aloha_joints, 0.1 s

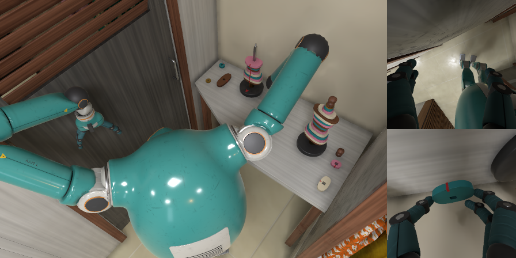R joints -49 136 3 113 36 -36 59, 363 -590 75, 37 -48 -79, 86 50 9, 67, tips 0 -43 145, 12 49 147, -12 34 146. L joints -6 139 33 137 -53 66 -29, 266 245 277, 6 8 -100, 6 -100 -8, 126, tips 0 75 145, 12 -74 147, -12 -74 147. Torso joints 485. Base. Camera -395 -12 1113, 56 -8 -82, -30 -95 -10
[-0.113, 2.434, 0.577, 2.389, -0.920, 1.149, -0.499, 1.00, 0.000, 0.075, 0.145, 0.012, -0.074, 0.147, -0.012, -0.074, 0.147, -0.851, 2.365, 0.049, 1.967, 0.630, -0.620, 1.029, 0.53, 0.000, -0.043, 0.145, 0.012, 0.049, 0.147, -0.012, 0.034, 0.146, 0.485, 0.000, 0.000, 0.000]

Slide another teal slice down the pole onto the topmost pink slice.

[-0.126, 2.441, 0.575, 2.386, -0.922, 1.140, -0.503, 1.00, 0.000, 0.075, 0.145, 0.012, -0.074, 0.147, -0.012, -0.074, 0.147, -0.556, 2.340, -0.081, 2.042, 0.870, -0.677, 0.809, 0.43, 0.000, -0.039, 0.145, 0.012, 0.039, 0.147, -0.012, 0.038, 0.147, 0.486, 0.000, 0.000, 0.000]
